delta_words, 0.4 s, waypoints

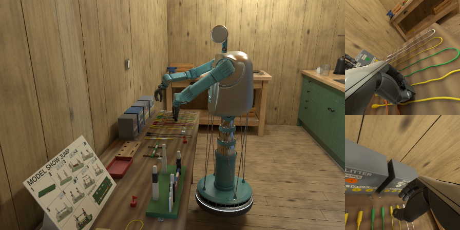R -127 561 2231, 0 100 0, -64 0 76, 33, tips 15 23 124, 21 71 125, 4 71 125. L 22 685 2132, 0 100 0, 30 0 -95, 17, tips 15 -30 124, 21 -61 126, 4 -62 125. Base. Camera 725, 0 30 95, 100 1 0

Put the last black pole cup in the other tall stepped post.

R open 1t500500500i500500500m500499500 L up 22 near 6 close 15t502483495i500513496m500507498 B500500500
